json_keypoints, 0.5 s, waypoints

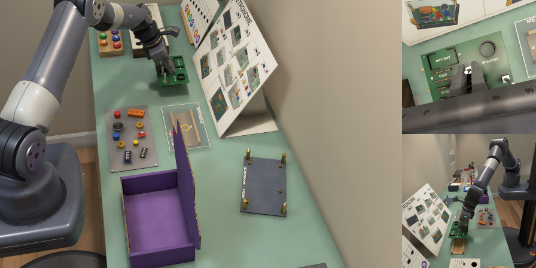R 476 512 85, 43 0 -90, -2 -100 -1, 11. Base. Camera 290 -728 1054, 16 68 -71, 98 -21 3
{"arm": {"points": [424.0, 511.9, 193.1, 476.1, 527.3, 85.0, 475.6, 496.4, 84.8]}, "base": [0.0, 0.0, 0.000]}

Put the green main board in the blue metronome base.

{"arm": {"points": [426.7, 325.7, 230.7, 479.6, 330.4, 122.6, 477.1, 310.2, 122.4]}, "base": [-0.2, 0.0, 0.000]}
